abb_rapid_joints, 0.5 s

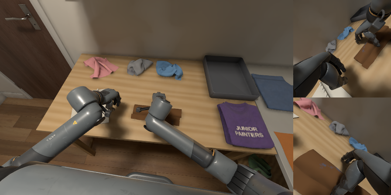R joints 17 17 -57 99 -13 -74 64, 503 13 20, 6 0 -100, 100 4 6, 96, tips 16 -11 122, 29 104 124, 6 105 125, -18 105 122. L joints -13 45 -23 135 18 -65 28, 436 211 91, 1 0 -100, -96 27 -1, 14, tips 17 -31 124, 25 -62 124, 6 -62 124, -14 -62 121. Torso joints 666. Base. Head 8 55. Camera 121 10 650, 57 8 -82, 14 -99 0
T_ROB_R: MoveAbsJ [17.1,17.4,-57.4,99.3,-12.5,-73.6,64.5], vmax, fine, tool0;
T_ROB_R: g_MoveTo 96.0;
T_ROB_R: Set_thumb [16.4,-11.2,122.3];
T_ROB_R: Set_index [28.9,104.0,123.8];
T_ROB_R: Set_middle [5.6,105.1,124.6];
T_ROB_R: Set_ring [-17.8,104.8,121.5];
T_ROB_L: MoveAbsJ [-13.2,45.1,-22.7,135.3,17.6,-65.0,27.8], vmax, fine, tool0;
T_ROB_L: g_MoveTo 13.9;
T_ROB_L: Set_thumb [16.9,-31.2,123.5];
T_ROB_L: Set_index [24.8,-61.6,124.4];
T_ROB_L: Set_middle [5.6,-61.7,124.5];
T_ROB_L: Set_ring [-13.9,-62.0,121.3];
Set_torso [665.9];
Set_base [0.0,0.0,0.0];
Set_head [7.9,55.1];

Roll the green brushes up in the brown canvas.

T_ROB_R: MoveAbsJ [17.0,17.4,-57.5,99.0,-12.6,-73.3,64.6], vmax, fine, tool0;
T_ROB_R: Set_thumb [16.5,-11.4,122.7];
T_ROB_R: Set_index [28.6,104.1,123.8];
T_ROB_R: Set_middle [5.6,105.3,124.5];
T_ROB_R: Set_ring [-17.5,105.0,121.5];
T_ROB_L: g_MoveTo 14.1;
T_ROB_L: Set_thumb [16.7,-31.2,123.1];
T_ROB_L: Set_index [24.6,-61.8,124.4];
T_ROB_L: Set_middle [5.6,-61.9,124.6];
T_ROB_L: Set_ring [-13.6,-62.1,121.3];
